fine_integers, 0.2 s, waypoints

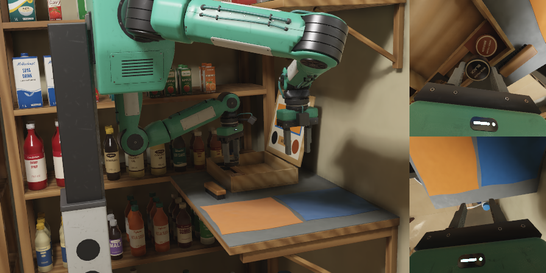R 497 -156 219, 1 1 -100, 100 0 1, 50. L 430 251 109, 2 -2 -100, -79 -61 0, 54. Base. Camera -136 -1426 560, 26 94 -20, 96 -28 -5
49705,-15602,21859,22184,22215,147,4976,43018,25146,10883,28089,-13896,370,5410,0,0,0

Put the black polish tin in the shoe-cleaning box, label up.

49721,-15635,21833,22188,22217,144,4977,43358,30495,10799,28457,-13323,260,4892,5,1,1
